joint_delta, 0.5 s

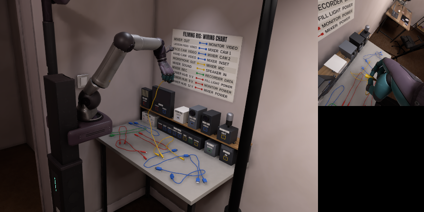R joints 51 31 69 85 130 -83 -67, 553 -73 438, 13 31 -94, 3 -95 -30, 0, tips 18 36 106, 19 55 108, 6 45 62, -10 44 56, -20 38 54. Torso joints 790. Base. Camera -594 -1186 858, 66 67 -34, 72 -69 5

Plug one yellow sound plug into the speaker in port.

R501499500500500500499501t504526480i507474477m500500501r500500499l501501501 B500500500
